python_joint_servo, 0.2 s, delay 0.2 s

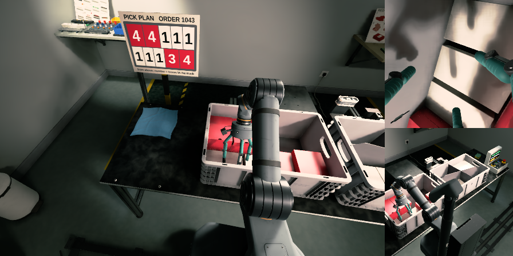R joints -10 7 57 87 -21 77 9, 492 46 117, -50 -1 -87, 41 88 -25, 116. Torso joints 740. Base. Head 10 49. Camera 17 182 871, 65 12 -75, 17 -98 0
arm.servo_j([-0.171, 0.116, 1.001, 1.520, -0.362, 1.346, 0.163])
arm.gripper.move(0.116)
torso.move(0.740)
base.move(0.000, 0.000, 0.000)
head.move(0.175, 0.848)

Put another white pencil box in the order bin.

arm.servo_j([-0.131, 0.062, 0.846, 1.396, -0.500, 1.710, 0.036])
